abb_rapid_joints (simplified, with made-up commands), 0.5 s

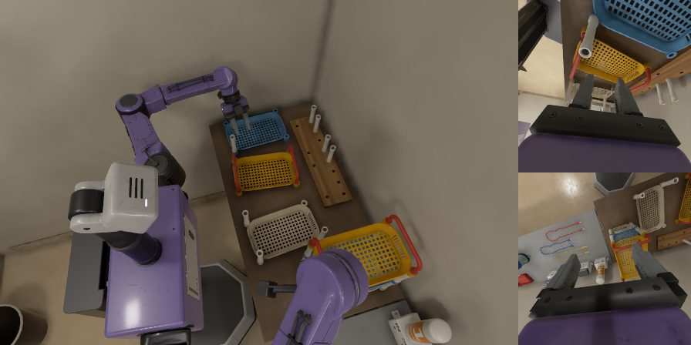R joints 155 36 67 89 16 -142 107, 389 -167 1399, 0 0 -100, 0 100 0, 94. L joints 98 118 79 104 -33 -102 -55, 317 527 1031, 18 -47 -87, 94 34 1, 40. Torso joints 834. Base. Camera 292 -225 2051, 5 47 -88, 99 -15 -2
T_ROB_R: MoveAbsJ [155.2,36.4,67.4,89.5,16.2,-142.1,107.2], v10, fine, tool0;
T_ROB_R: g_MoveTo 94.0;
T_ROB_L: MoveAbsJ [98.0,117.8,79.4,103.5,-33.0,-101.6,-55.0], v10, fine, tool0;
T_ROB_L: g_MoveTo 39.9;
Set_torso [833.9];
Set_base [0.0,0.0,0.0];

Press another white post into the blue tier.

T_ROB_R: MoveAbsJ [155.1,36.4,67.4,89.4,16.2,-142.1,107.1], v10, fine, tool0;
T_ROB_L: MoveAbsJ [98.4,106.6,76.4,97.9,-48.8,-71.7,-32.6], v300, fine, tool0;
